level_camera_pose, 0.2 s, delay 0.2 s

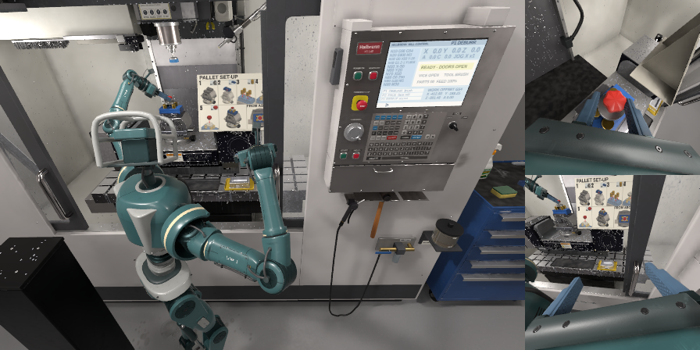R -42 433 796, -12 40 91, 96 -17 21, 110. L -551 439 1473, 67 65 37, 50 -1 -87, 44. Base. Camera 1886, -2 55 83, 100 3 0
R490608449488540591596483521110 L362610618567565537550499413044 B500500500

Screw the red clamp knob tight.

L363610618530565569592499460044
